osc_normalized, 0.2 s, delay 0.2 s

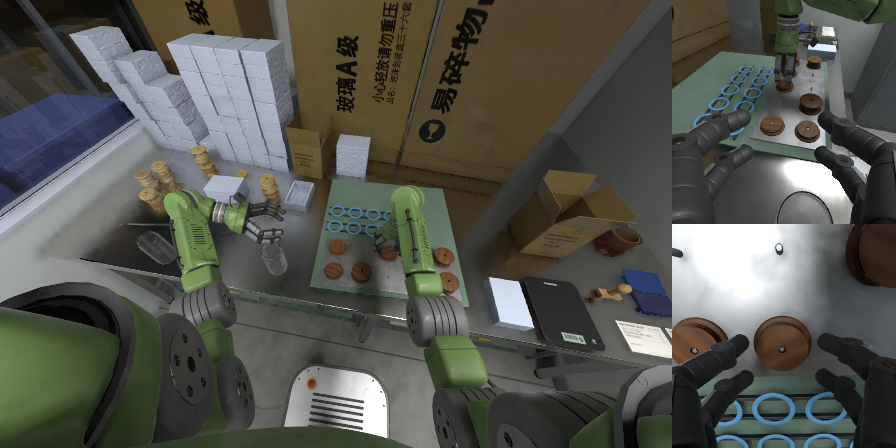R 562 -130 823, 1 0 -100, 0 100 0, 59, tips 19 -38 147, 18 37 146, -18 38 146, -18 -38 146. L 502 238 976, 16 -90 -40, -98 -18 0, 58, tips 18 37 146, 18 -37 146, -18 -37 146, -18 38 147. Base. Camera 109 11 1522, 61 8 -79, 13 -99 0

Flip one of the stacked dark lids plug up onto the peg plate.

[-0.174, 0.169, 0.011, 0.000, 0.000, 0.000, -0.15, 0.000, 0.000, 0.000, 0.000, 0.000, 0.000, 0.000, 0.000, 0.000, 0.000, 0.000, 0.000, 0.000, 0.000, 0.000, 0.000, 0.000, 0.000, 0.07, 0.000, 0.000, 0.000, 0.000, 0.000, 0.000, 0.000, 0.000, 0.000, 0.000, 0.000, 0.000, 0.000, 0.000, 0.000]
